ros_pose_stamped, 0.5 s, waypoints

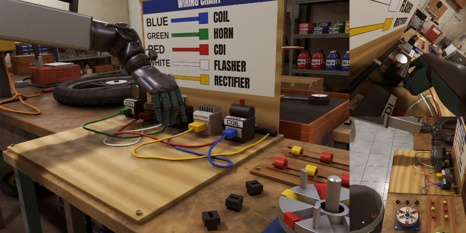R 655 -378 31, 7 -9 -99, -30 -95 7, 26, tips 13 39 120, 21 94 122, 2 67 124, -13 59 120, -28 59 108. Camera -24 -729 237, 87 43 -26, 43 -90 -5
pose: {position: {x: 0.6546, y: -0.3779, z: 0.0314}, orientation: {x: 0.987, y: -0.153, z: 0.040, w: 0.040}}
gripper: {position: 0.0264}
thumb: {thumb_x: 0.0128, thumb_y: 0.0392, thumb_z: 0.1196}
index: {index_x: 0.0211, index_y: 0.0940, index_z: 0.1218}
middle: {middle_x: 0.0025, middle_y: 0.0670, middle_z: 0.1239}
ring: {ring_x: -0.0133, ring_y: 0.0588, ring_z: 0.1202}
little: {little_x: -0.0278, little_y: 0.0593, little_z: 0.1078}

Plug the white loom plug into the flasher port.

pose: {position: {x: 0.6651, y: -0.3829, z: 0.0315}, orientation: {x: 0.986, y: -0.154, z: 0.043, w: 0.044}}
gripper: {position: 0.0144}
thumb: {thumb_x: 0.0187, thumb_y: 0.0607, thumb_z: 0.1089}
index: {index_x: 0.0221, index_y: 0.1000, index_z: 0.1208}
middle: {middle_x: 0.0048, middle_y: 0.0535, middle_z: 0.1188}
ring: {ring_x: -0.0107, ring_y: 0.0503, ring_z: 0.1171}
little: {little_x: -0.0277, little_y: 0.0593, little_z: 0.1079}
